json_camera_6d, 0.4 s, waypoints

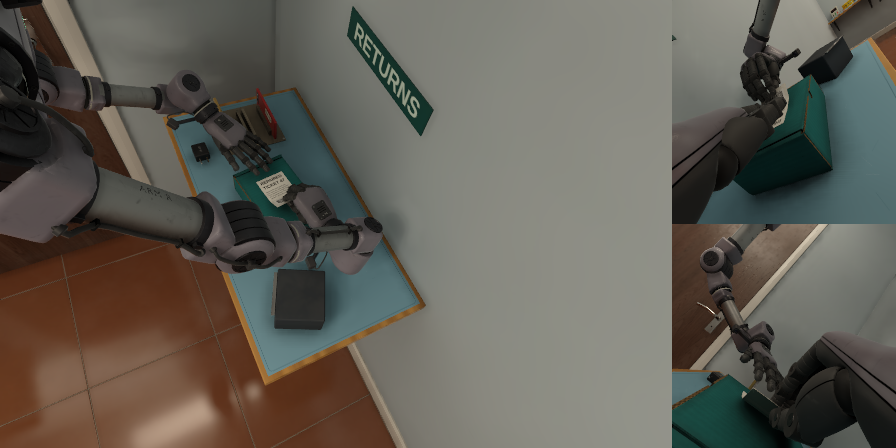R -116 -60 965, -55 -25 80, -30 -83 -47, 0, tips 15 39 124, 21 51 125, 5 50 126, -11 48 121, -28 48 109. L -268 -160 1055, 13 64 75, -82 -36 45, 29, tips 56 -104 74, 30 -143 97, 5 -153 102, -20 -145 97, -44 -122 85. Base. Camera 912, 14 -49 -86
{"right": {"position": [-0.116, -0.060, 0.965], "rotation": [-0.776, 0.501, -0.384, -0.304, -0.830, -0.468], "gripper": 0.000, "thumb": [0.015, 0.039, 0.124], "index": [0.021, 0.051, 0.125], "middle": [0.005, 0.050, 0.126], "ring": [-0.011, 0.048, 0.121], "little": [-0.028, 0.048, 0.109]}, "left": {"position": [-0.268, -0.160, 1.055], "rotation": [-0.558, 0.676, -0.482, -0.820, -0.358, 0.447], "gripper": 0.029, "thumb": [0.056, -0.104, 0.074], "index": [0.030, -0.143, 0.097], "middle": [0.005, -0.153, 0.102], "ring": [-0.020, -0.145, 0.097], "little": [-0.044, -0.122, 0.085]}, "base": [0.000, 0.000, 0.000]}

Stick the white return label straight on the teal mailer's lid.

{"right": {"position": [-0.115, -0.059, 0.965], "rotation": [-0.776, 0.496, -0.389, -0.298, -0.832, -0.468], "gripper": 0.000, "thumb": [0.016, 0.047, 0.121], "index": [0.021, 0.046, 0.123], "middle": [0.005, 0.046, 0.123], "ring": [-0.011, 0.047, 0.121], "little": [-0.028, 0.048, 0.109]}, "left": {"position": [-0.261, -0.132, 1.075], "rotation": [-0.560, 0.674, -0.482, -0.818, -0.358, 0.450], "gripper": 0.030, "thumb": [0.056, -0.104, 0.075], "index": [0.030, -0.143, 0.098], "middle": [0.005, -0.154, 0.102], "ring": [-0.020, -0.144, 0.098], "little": [-0.044, -0.122, 0.085]}, "base": [0.000, 0.001, 0.000]}
